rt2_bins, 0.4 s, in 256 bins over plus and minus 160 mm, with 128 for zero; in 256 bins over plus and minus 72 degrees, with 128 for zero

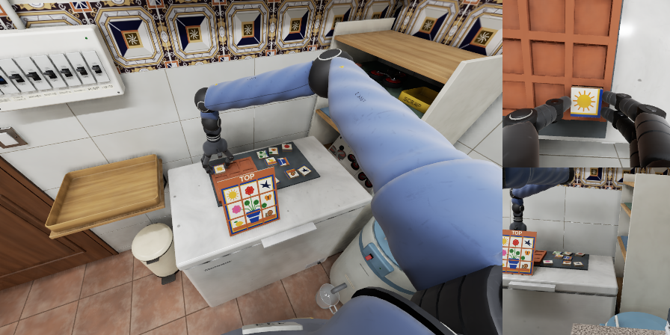R 851 -43 51, 0 1 -100, -9 100 1, 51, tips 0 -37 177, 15 37 178, -15 37 178. Base. Camera 138 -25 759, 68 -18 -72, -25 -97 0

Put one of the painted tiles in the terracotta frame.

0 128 128 128 128 128 128 155 128 123 128 128 132 128 128 132 128 128 128 128
